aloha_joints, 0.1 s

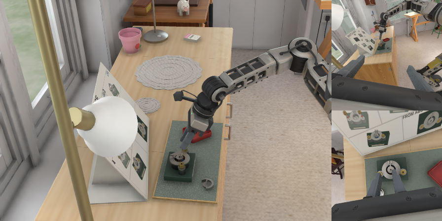R joints -43 118 41 100 -82 55 33, 522 -351 130, 45 7 -89, -1 -100 -8, 27. L joints 42 48 -6 99 -56 88 -71, 425 202 253, 5 -96 -27, -90 7 -44, 110. Torso joints 218. Base. Camera 487 714 1015, 7 -81 -58, -100 -4 -5
[0.734, 0.831, -0.097, 1.734, -0.984, 1.541, -1.235, 1.00, -0.759, 2.061, 0.709, 1.742, -1.424, 0.962, 0.574, 0.24, 0.218, 0.000, 0.000, 0.000]

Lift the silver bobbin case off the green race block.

[0.733, 0.831, -0.096, 1.734, -0.983, 1.542, -1.236, 1.00, -0.782, 2.143, 0.668, 1.728, -1.517, 0.950, 0.742, 0.24, 0.218, 0.000, 0.000, 0.000]
